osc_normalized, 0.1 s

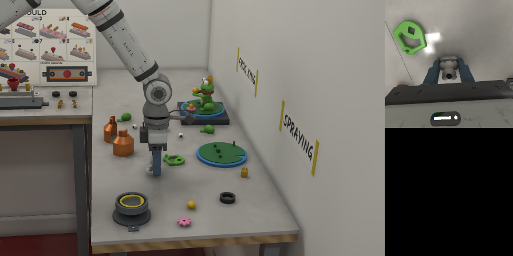R 608 -130 22, 0 0 -100, -25 -97 0, 37. Camera 186 -1394 732, 35 84 -41, 93 -36 4

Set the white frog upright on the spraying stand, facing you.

[-0.003, -0.001, 0.020, 0.000, 0.000, 0.000, 0.99]
